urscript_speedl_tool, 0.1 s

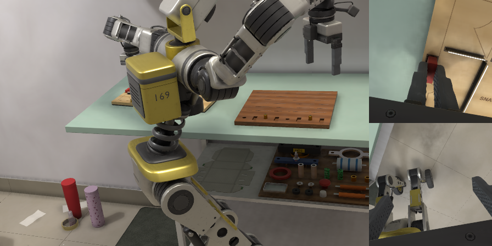R 313 484 1355, 0 100 0, 36 0 -93, 110. L -307 769 2229, 0 100 0, 90 0 -44, 11. Base. Camera 811, -5 41 91, 99 12 0

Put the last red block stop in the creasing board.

speedl(in_tool([0.000, 0.000, 0.000, 0.00, 0.00, 0.00]), a=5) # right
rq_move(0) # right
speedl(in_tool([-0.002, 0.000, 0.029, 0.00, 0.00, 0.00]), a=5) # left
rq_move(255) # left
set_base([0.000, 0.000, 0.00])
